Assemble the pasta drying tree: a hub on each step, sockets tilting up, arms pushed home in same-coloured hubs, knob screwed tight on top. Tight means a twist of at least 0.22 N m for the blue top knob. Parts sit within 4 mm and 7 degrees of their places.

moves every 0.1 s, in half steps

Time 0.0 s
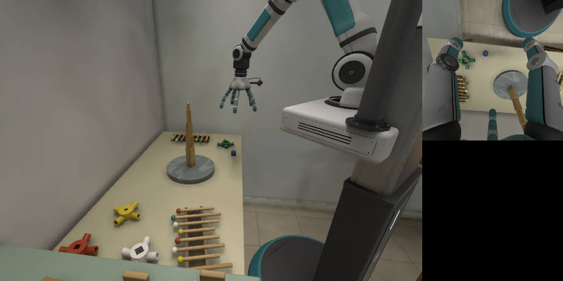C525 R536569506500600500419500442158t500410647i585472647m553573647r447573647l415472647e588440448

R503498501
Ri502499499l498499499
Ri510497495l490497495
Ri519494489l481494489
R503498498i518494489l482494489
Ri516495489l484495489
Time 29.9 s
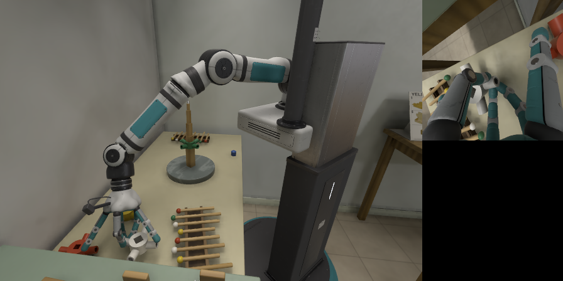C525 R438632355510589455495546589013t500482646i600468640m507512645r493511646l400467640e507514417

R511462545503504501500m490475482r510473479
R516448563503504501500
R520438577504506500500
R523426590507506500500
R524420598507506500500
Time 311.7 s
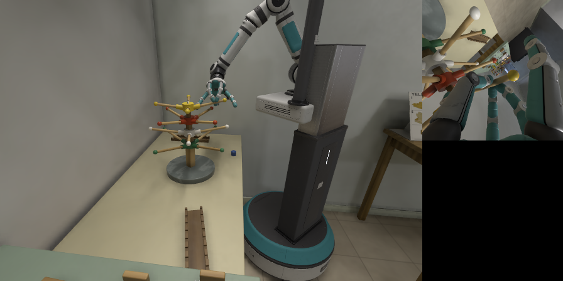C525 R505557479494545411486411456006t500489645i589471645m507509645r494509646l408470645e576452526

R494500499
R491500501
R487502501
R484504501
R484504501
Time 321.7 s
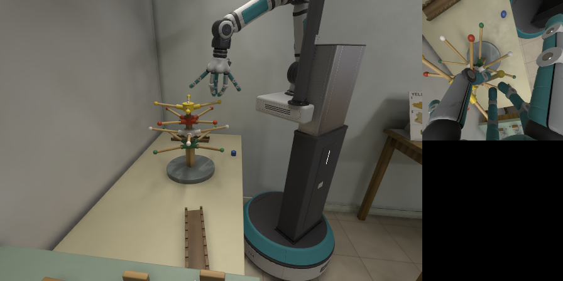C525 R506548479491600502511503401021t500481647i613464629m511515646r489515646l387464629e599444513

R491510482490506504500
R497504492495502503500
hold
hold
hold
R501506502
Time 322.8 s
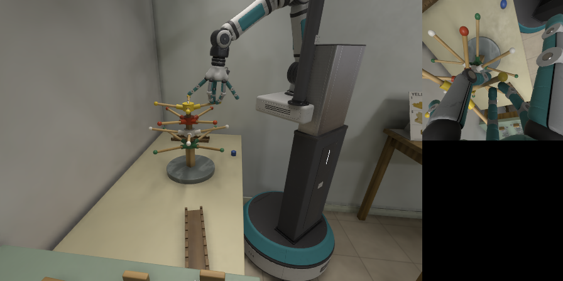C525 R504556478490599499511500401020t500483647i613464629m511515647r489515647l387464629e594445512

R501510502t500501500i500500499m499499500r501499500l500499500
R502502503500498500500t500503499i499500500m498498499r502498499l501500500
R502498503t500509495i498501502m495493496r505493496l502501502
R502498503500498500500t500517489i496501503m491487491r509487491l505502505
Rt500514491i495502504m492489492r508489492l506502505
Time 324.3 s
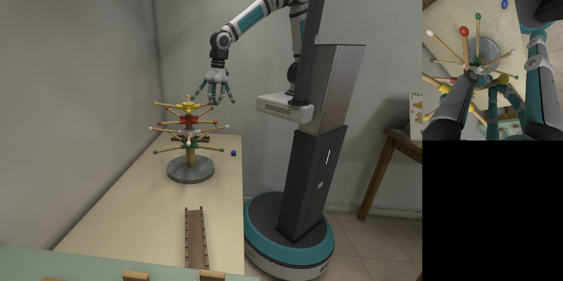C525 R504557478490600499512500401012t500487645i598468641m508512645r492512645l402468641e593445511

Rt500500499m501501500
R503498501500498500500
hold
hold
Rm500499500
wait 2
R504490502
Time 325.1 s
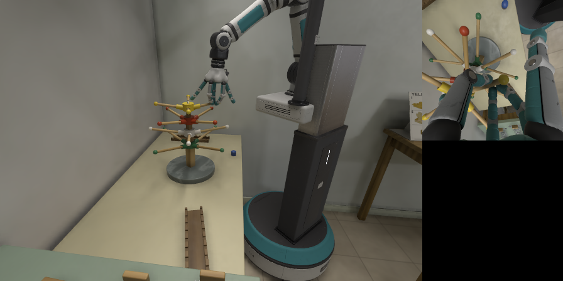C525 R504557478490600499513500401013t500486644i598468641m509513645r491512645l401468641e593445511

R504480502
R504466502
R507456503t500499501m501501500r499501500
R509458511495504496500t500493502i508498494m504505501r496505501l493498495
R512468523489510493500t500488502i507498495m507509501r493509501l491497493
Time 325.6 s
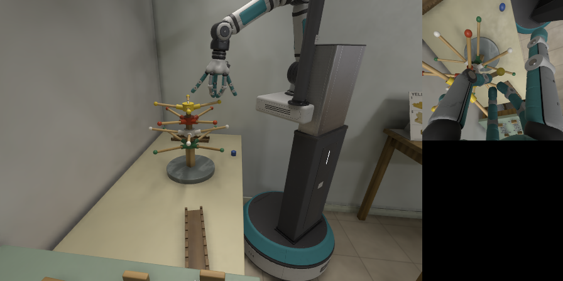C525 R505548480492600496511497401019t500483645i600467640m510515645r490514645l399467639e598444513

R517486539485512488500t500486501i512496491m508510501r492511501l493498495
R524500554483512484500t500490501m506508501r494508501l491497492
R533516564484512482500t500494501i505498496
R541526574484512482500i504499497
R541532571486508485500i504499496l496499496
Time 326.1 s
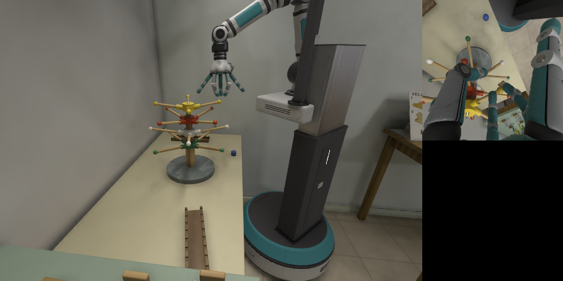C525 R513551495505598482498482402042t500470647i609464633m517524647r483523646l389464631e600443518

R539536563490506487500i504499496
R535550553493504488500
R532564548495502491500i503499498
R529580543496498493500
R529592539i503499497
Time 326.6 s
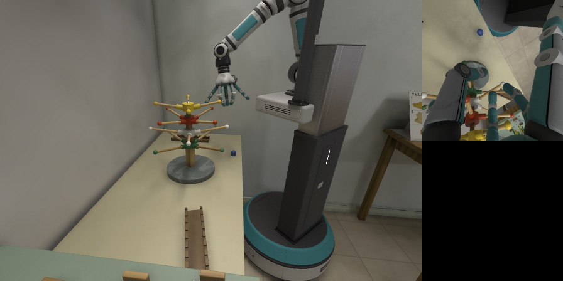C525 R522568508514596475495475403042t500470647i611464631m517524647r483524646l387463629e595444521

R528606534501496497500
R525612529502494499500
R522616524500492500500
R520618521501492502500
R520620518502492503500
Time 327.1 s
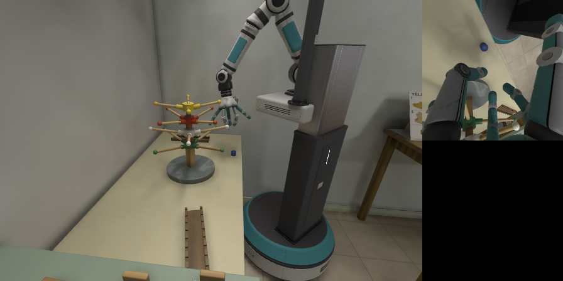C525 R528600515516596476501476403042t500470647i612463629m517524647r483524646l387463629e575452525

R520618518502494503500
R518608517502494503500
R516596514502494503500
R514576510504494502500
R512558509
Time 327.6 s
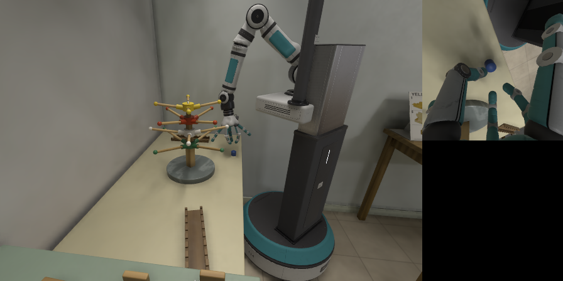C525 R532626519516596478507477403042t500470647i612463629m517524647r483524646l387463629e555468528

R508538505501498502500
R505524504
hold
R503502501501500502500
hold
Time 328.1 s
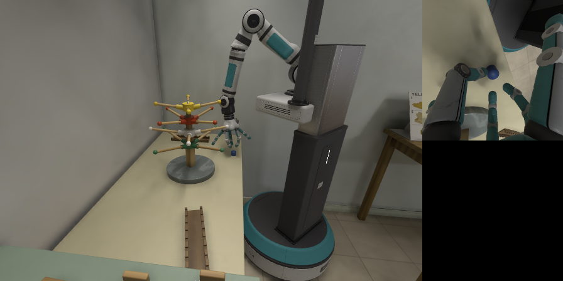C525 R532631520515597479507478403042t500470647i612463629m517524647r483524646l387463629e551472529

hold
hold
R503504498
R504512495
R506524494
R507534493
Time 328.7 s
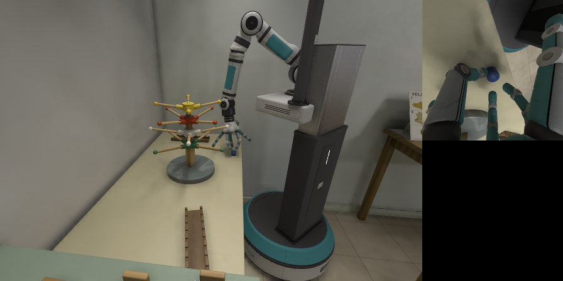C525 R533635519515597479507478403042t500470647i612463629m517524647r483524646l387463629e549474529

R509536492
R507530493
R506522494
R504514495t500502500m499499500r501499500
Rt500505500m497496500r502497500
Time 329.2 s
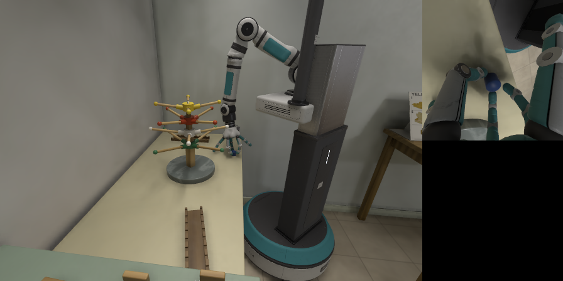C525 R534641517515597479507478403041t500471647i612463629m517523647r483523646l387463629e544481528

R502500499500502500500t500505500
R503498501t500505500m497496500r503496500
R503498501500500500500t500505500m497496500r503496500
Rt500505500m497496500
R502498499500498500500t500505500m497496500r503496500
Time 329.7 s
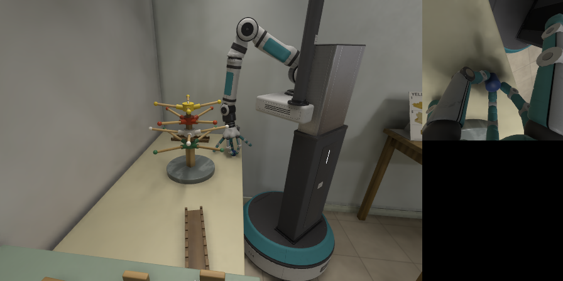C525 R534641517515597479507478403028t500479647i612463629m513518647r486519647l387463629e544481528

Rm499499500r503496500
Rt500504498m498497498r502498499l501500501
Rt500508495i496501504m495493496r504494496l503501503
Rt500513492i494502505m492490493r506491493l506502505
R503498501t500515491m491488492r508489492l506502505
